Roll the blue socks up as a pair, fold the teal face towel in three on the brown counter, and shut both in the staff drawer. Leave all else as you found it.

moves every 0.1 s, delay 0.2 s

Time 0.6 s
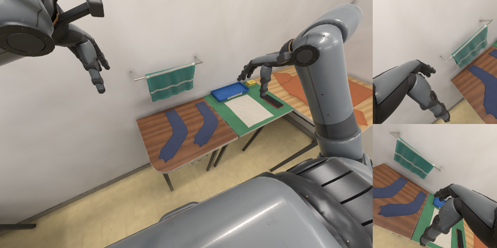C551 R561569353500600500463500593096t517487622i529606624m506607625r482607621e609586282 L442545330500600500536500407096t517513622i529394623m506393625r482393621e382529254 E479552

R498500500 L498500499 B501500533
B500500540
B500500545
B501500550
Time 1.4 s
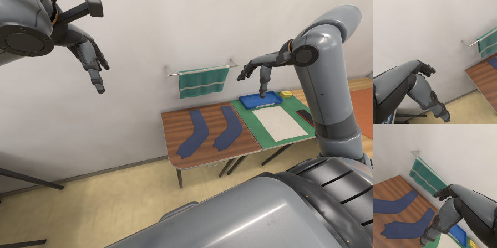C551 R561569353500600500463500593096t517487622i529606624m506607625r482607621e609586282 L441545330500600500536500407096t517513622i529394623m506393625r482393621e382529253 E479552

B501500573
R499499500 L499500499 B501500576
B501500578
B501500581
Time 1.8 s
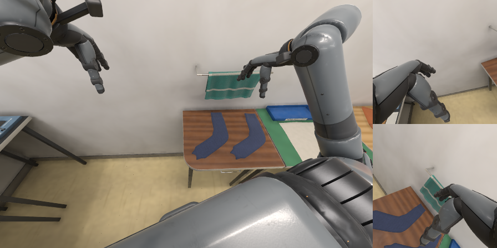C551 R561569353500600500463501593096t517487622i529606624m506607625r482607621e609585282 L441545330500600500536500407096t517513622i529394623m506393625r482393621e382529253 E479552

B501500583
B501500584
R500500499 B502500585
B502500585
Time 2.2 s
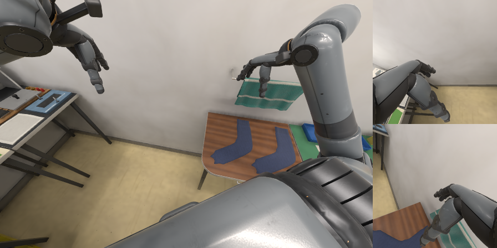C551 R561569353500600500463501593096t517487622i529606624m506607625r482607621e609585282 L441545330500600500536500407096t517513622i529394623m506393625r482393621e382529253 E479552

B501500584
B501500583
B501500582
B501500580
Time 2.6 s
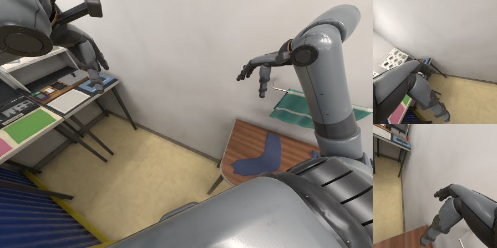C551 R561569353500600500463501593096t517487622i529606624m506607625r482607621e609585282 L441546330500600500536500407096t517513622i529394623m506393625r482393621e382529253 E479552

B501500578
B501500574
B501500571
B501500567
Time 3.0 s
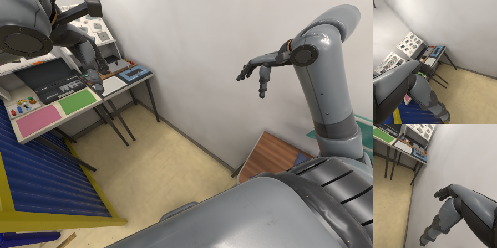C551 R561569353501600500463501593096t517487622i529606623m506607625r482607621e609585282 L441545330500600500536500407096t517513622i529394623m506393625r482393621e382529253 E479552

B501500563
B501500558
B501500552
R501500500 L501500500 B501500547
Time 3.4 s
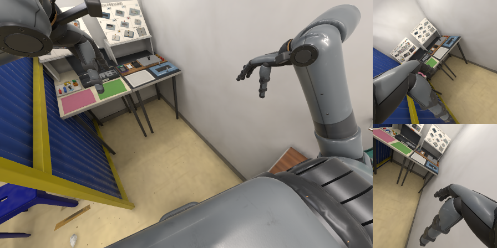C551 R561569353501600500463501593096t517487622i529606623m506607625r482607621e609585282 L441545330500600500536500407096t517513622i529394623m506393625r482393621e382529253 E479552

B501500542
B501500536
R501500499 L501499500 B500500529
B500500523
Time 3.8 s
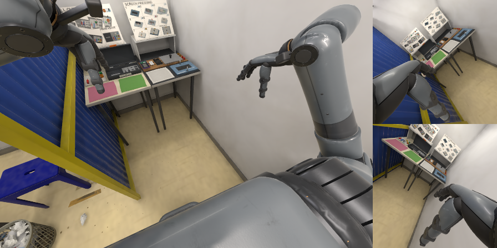C551 R561569353501600500463501593096t517487622i529606624m506607625r482607621e609585282 L441546330500600500536500407096t517513622i529394623m506393625r482393621e382529253 E479552

B500500517
R502500499 L501500500 B500500510
R501500500
B495500500
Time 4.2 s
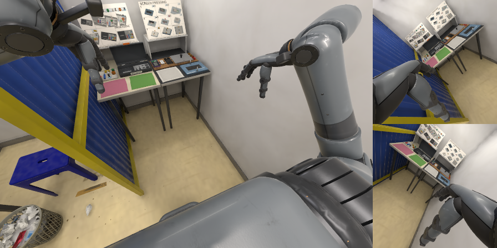C551 R561569353501600500463500593096t517487622i529606623m506607625r482607621e609586282 L442545330500600500536500407096t517513622i529394623m506393625r482393621e382529254 E479552

B486500500
B476500500
B467500499
B458500499
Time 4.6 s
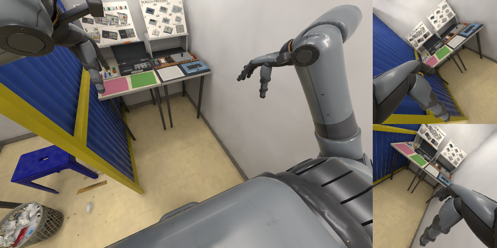C551 R561570353501600499463501593096t517487622i529606623m506607625r482607621e610586280 L442546330500600500536500407096t517513622i529394623m506393625r482393621e383529252 E479552

B450500500
B444500500
B439500500
B436500500
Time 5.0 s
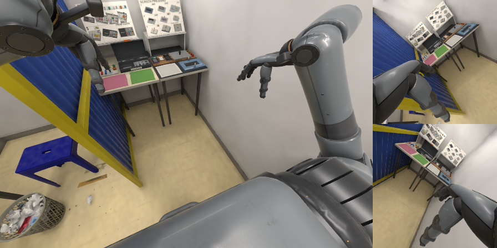C551 R561569353501600500463501593096t517487622i529606623m506607625r482607621e609586282 L442546330500600500536500407096t517513622i529394623m506393625r482393621e382529253 E479552

B433500500
B433500500
B433500500
B436500500
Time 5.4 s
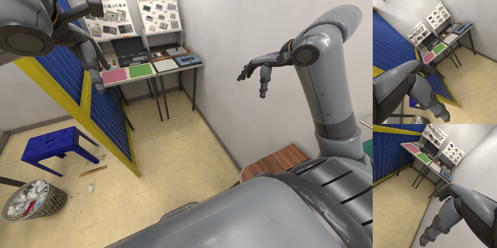C551 R561569353500600500463500593096t517487622i529606623m506607625r482607621e609586282 L442545330500600500536500407096t517513622i529394623m506393625r482393621e382529254 E479552

B439500500
B444500501
B450500501
B458500500
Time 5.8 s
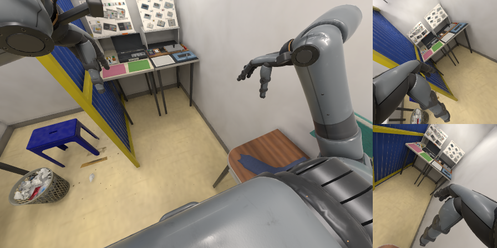C551 R561569353500600500463500593096t517487622i529606623m506607625r482607621e609586282 L441545330500600500536500407096t517513622i529394623m506393625r482393621e382529254 E479552

B467500500
B476500500
B485500500
hold
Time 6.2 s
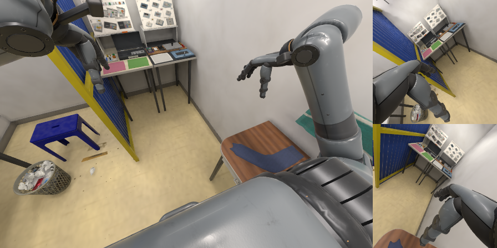C551 R561569353500600500463500593096t517487622i529606623m506607625r482607621e609586283 L441545330500600501536501407096t517513622i529394623m506393625r482393621e382529254 E479552

B500500496
L499501503 B501500488
B500500478
L502499499 B500500469
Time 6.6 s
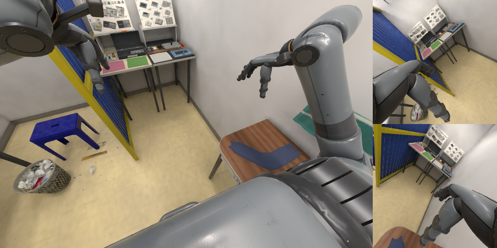C551 R561569353501600500463501593096t517487622i529606623m506607625r482607621e610586282 L442546330500600500536500407096t517513622i529394623m506393625r482393621e383529253 E479552

R503499498 B500500462
B500500455
R501500500 L501500501 B500500449
B500500443
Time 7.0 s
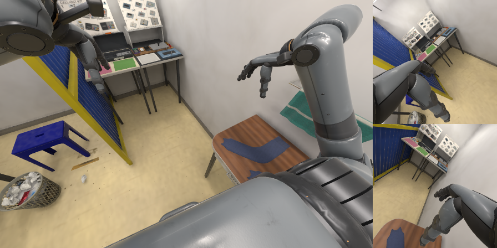C551 R561569353500600500463500593096t517487622i529606623m506607625r482607621e609586282 L442545330500600500536500407096t517513622i529394623m506393625r482393621e382529254 E479552

B500500437
R501500499 B500500432
B500500427
L501500500 B500500424
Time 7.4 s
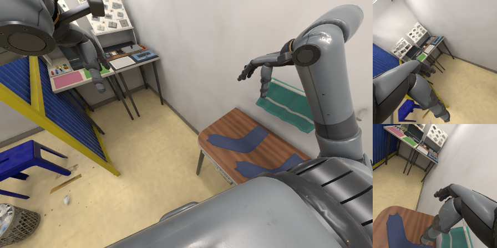C551 R562569353501600500463501593096t517487622i529606623m506607625r482607621e609586282 L442545330500600500536500407096t517513622i529394623m506393625r482393621e383529254 E479552

B500500421
B500500419
R501500499 B500500418
R501500499 B500500417
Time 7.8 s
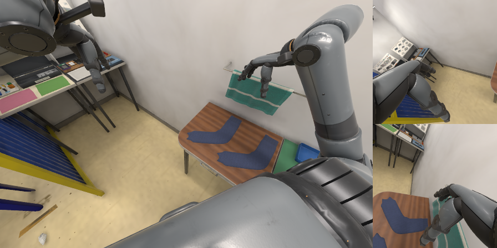C551 R562569353500600500463501593096t517487622i529606623m506607625r482607621e609586282 L442545330500600500536500407096t517513622i529394623m506393625r482393621e383529254 E479552

B500500417
B500500420
B500500422
B500500426
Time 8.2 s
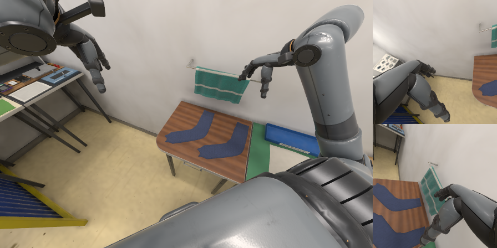C551 R562569353500600500463500593096t517487622i529606623m506607625r482607621e609586281 L442545330500600500536500407096t517513622i529394623m506393625r482393621e382529254 E479552

B500500429
B500500434
B500500439
R499500500 B500500446
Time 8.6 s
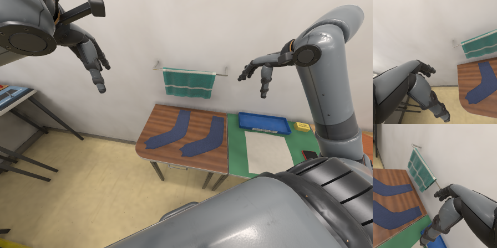C551 R562569353500600500463500593096t517487622i529606623m506607625r482607621e609586282 L442545330500600500536500407096t517513622i529394623m506393625r482393621e382529254 E479552

L499500499 B500500453
B500500460
B500500467
R499499500 B500500475
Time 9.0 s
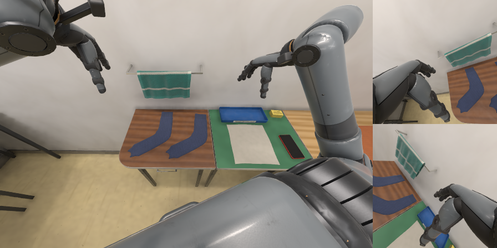C551 R562569353500600500463500593096t517487622i529606623m506607625r482607621e609586282 L442545330500600500536500407096t517513622i529394623m506393625r482393621e382529254 E479552

L499500500 B500500483
R498500500 L498500499 B500500491
hold
hold
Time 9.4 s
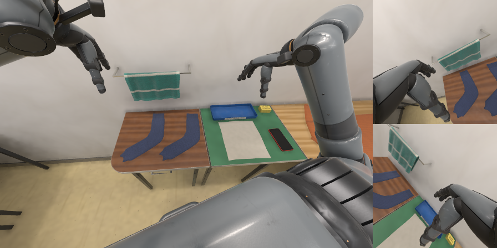C551 R561569353500600500463500593096t517487622i529606623m506607625r482607621e609586282 L442545330500600500536500407096t517513622i529394623m506393625r482393621e382529254 E479552

hold
hold
hold
E502500
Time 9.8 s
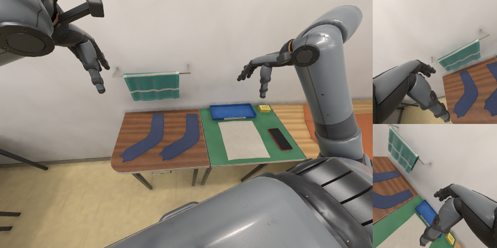C551 R561569353500600500463500593096t517487622i529606623m506607625r482607621e609586282 L442545330500600500536500407096t517513622i529394623m506393625r482393621e382529254 E479552

E518500
E545500
E568500
E574500
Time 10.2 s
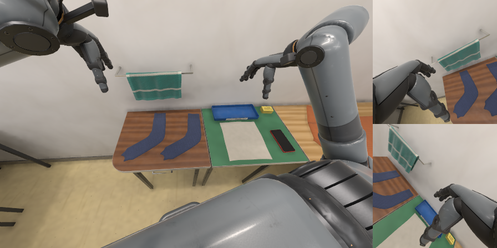C551 R569569348500600500470500595096t517487622i529606623m506607625r482607621e612586274 L448545334500600500530500404096t517513622i529394623m506393625r482393621e384529262 E483552

E556499
hold
hold
hold
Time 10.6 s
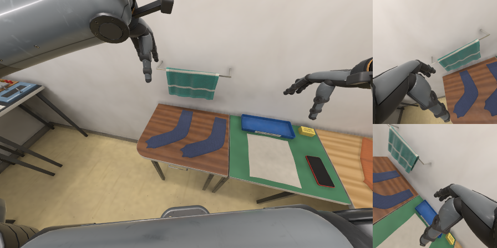C551 R597569326500600500495500600096t517487622i529606623m506607625r482607621e619586244 L476545344500600500504500400096t517513622i529394623m506393625r482393621e395529291 E498552

hold
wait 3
R500503500e500503500 L500503500e500503500
R500509500e500510500 L500509500e500510500
R500514500e500515500 L500514500e500515500
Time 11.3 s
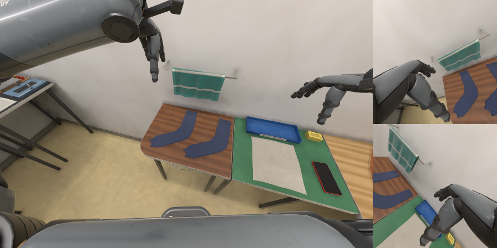C551 R598569325500600500497500600096t517487622i529606623m506607625r482607621e619586242 L478546344500600500502500400096t517513622i529394623m506393625r482393621e396529292 E498551

R500513500e500513500 L500513500e500513500
R500507500e500507500 L500507500e500507500
hold
hold
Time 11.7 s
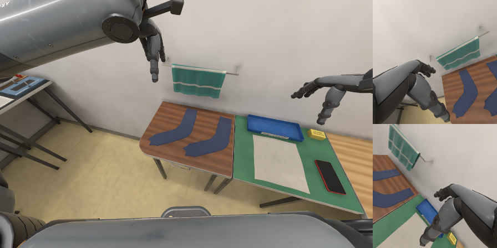C551 R598569325500600499497501600096t517487622i529606623m506607625r482607621e619586242 L478546344500600500502500400096t517513622i529394623m506393625r482393621e396529292 E498552

hold
L500502501
L502507505
L504514509500501501500e504514508
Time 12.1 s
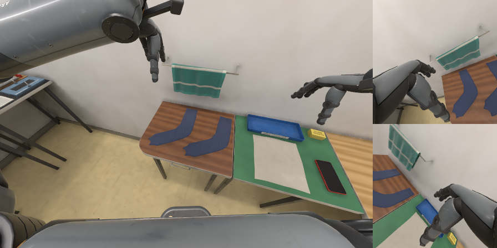C551 R598569325500600500497500600096t517487622i529606623m506607625r482607621e619586242 L478546344500600500502500400096t517513622i529394623m506393625r482393621e396529292 E498552

L506522512e507522512
L508530516501501501500e508529513
L510537518501501501500e511536514
L512545517501501501500e515545514
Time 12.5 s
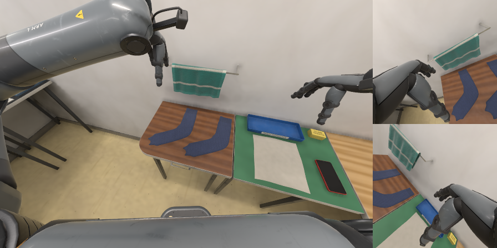C551 R598569325500600500497500600096t517487622i529606623m506607625r482607621e619586242 L480555350499600501501501400096t517513622i529394623m506393625r482393621e399538297 E498552

L514551514501501501500e518553511
L516556511e520559506
L518559506501500500500e521562499
L519562499e524567491
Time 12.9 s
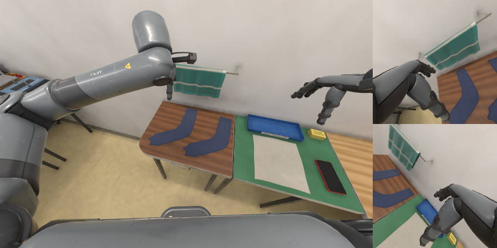C551 R598569325500600500497500600096t517487622i529606623m506607625r482607621e619586242 L487577356497600501500501400096t517513622i529394623m506393625r482393621e407561301 E498551

L519560493502498499500e526568483
L519558487502497499500e528566475
L519553482502496499500e531561468
L518546478501495499500e532555462
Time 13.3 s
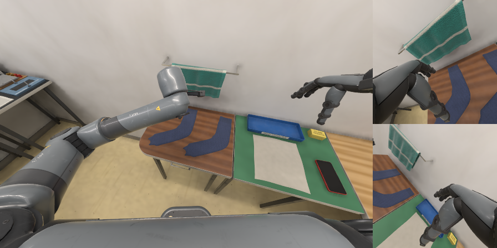C551 R598569325500600499497501600096t517487622i529606623m506607625r482607621e619586242 L495603354499600502503502400096t517513622i529394623m506393625r482393621e418590294 E498552

L517540475501494499500e533548458
L515532474501494499500e532540457
L512525474501493500500e531532458
L509519476500493500500e529524462
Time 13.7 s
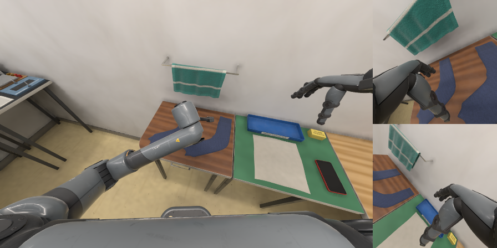C551 R598569325500600500497501600096t517487622i529606623m506607625r482607621e619586242 L502621344500600503511503401096t517513622i529394623m506393625r482393621e433611277 E498551

L508514479500494500500e526517466
L506510483500495501500e522512472
L503506487500496501500e517507479
L502504491500497500500e511504485
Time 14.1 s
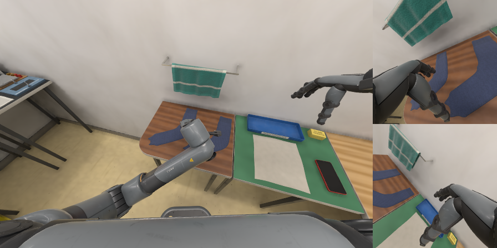C551 R598569325500600500497500600096t517487622i529606623m506607625r482607621e619586242 L506628335500600504520504402096t517513622i529394623m506393625r482393621e444619262 E498552

L501502496e506502493
hold
hold
L500500500
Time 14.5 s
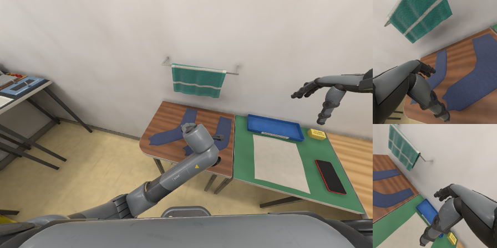C551 R598569325500600500497500600096t517487622i529606623m506607625r482607621e619586242 L506629332500600504523504403096t517513622i529394623m506393625r482393621e447621257 E498552

hold
R498503502t500503501i500497501m500496500r500496500e501498497 L500501499t500497501i500503501m500504500r500504500
R492513508497500502500t500509502i499491501m500491500r501491500e506489492 L500503500t500491502i499509501m500509500r501510500
R486523513495501503500t500511502i499489501m500488500r501488500e507487493 L499504500t500489501i499511501m500512500r501512500
R484527515495501504500t500510501i499488500m500488500r501489500 L499505500t500490501i499512500m500512500r501512500
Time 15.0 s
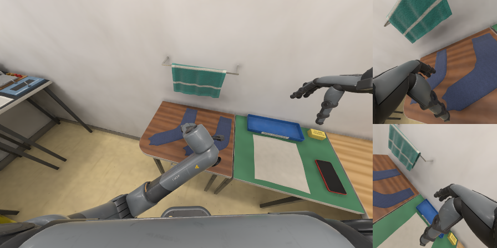C551 R597572327499600498497502600096t517490623i529602625m506603625r482603621e620584241 L507629332500600504523504403096t517510623i529398625m506397625r482397621e447621257 E498552

R484527515495501504500t500511500i499489500m500488500r501488500 L500505500t500489500i499511500m500512500r501512500
R484527515495501504500t500510500i499488500m500488500r501488500 L500504500t500488500i499512500m500512500r501512500
R484527514495501503500t500510500i499488500m500488500r501488500 L500504500t500489500i499512500m500512500r501512500
R484527514496501503500t500510500i499489500m500488500r501488500 L500504500500499501500t500489500i499511500m500512500r501512500
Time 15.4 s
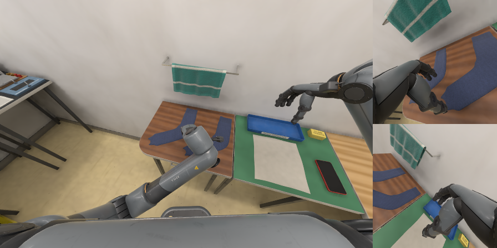C551 R590584333493599489498511599067t517504624i527587625m506588625r484587621e621582242 L506631332500600504523504403067t517496624i527413625m506412625r484413621e446621256 E498552

R484527515497502503500t500509500i499490500m500489500r501489500 L500504500t500490500i500505500m500505500r500505500
R484528516498502503500t500509500i500495500m500495500r500495500e495508511 L500504500500500500500t500497500i500505500m500505500r500505500
R484528516499502502500t500499500i500499500m500499500r500497500e493512512 L500505500t500498500m500503500r500502500
R483528516500503501500t500511498i499492499m500496499 L500505500t500501500i500501500m500501500
